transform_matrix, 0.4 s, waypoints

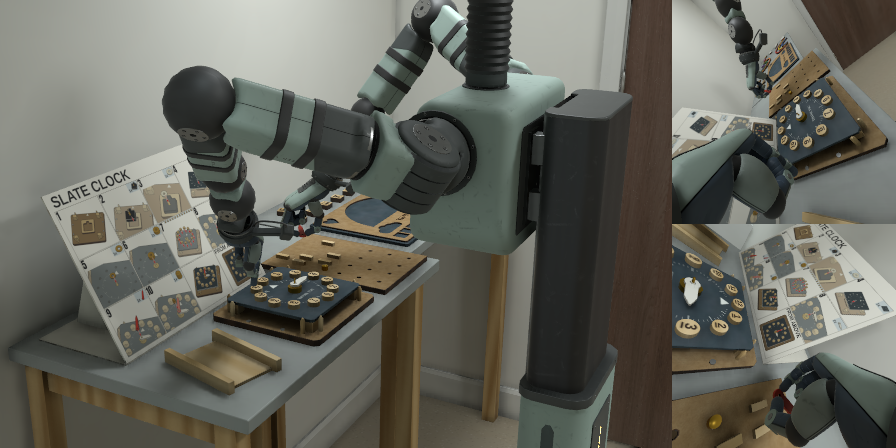R 490 -193 74, -1 0 -100, 81 58 -1, 4, tips 14 27 91, 15 49 92, 6 38 53, -8 36 47. L 405 112 111, 0 1 -100, -42 91 0, 0, tips 18 -37 67, 14 -40 105, 5 -36 62, -8 -34 55. Base. Camera -424 1337 741, 45 -83 -34, -88 -48 0
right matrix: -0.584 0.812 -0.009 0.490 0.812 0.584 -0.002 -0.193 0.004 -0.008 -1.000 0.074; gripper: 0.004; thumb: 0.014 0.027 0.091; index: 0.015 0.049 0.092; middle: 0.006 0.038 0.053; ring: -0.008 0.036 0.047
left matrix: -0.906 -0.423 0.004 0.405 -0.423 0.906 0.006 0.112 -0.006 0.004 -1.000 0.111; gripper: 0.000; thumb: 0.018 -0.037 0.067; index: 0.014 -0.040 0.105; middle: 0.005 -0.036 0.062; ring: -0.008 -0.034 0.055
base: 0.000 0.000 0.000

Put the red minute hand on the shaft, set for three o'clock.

right matrix: -0.899 0.439 -0.004 0.443 0.439 0.899 -0.003 -0.094 0.002 -0.004 -1.000 0.074; gripper: 0.000; thumb: 0.015 0.035 0.087; index: 0.016 0.043 0.089
left ring: -0.008 -0.034 0.056
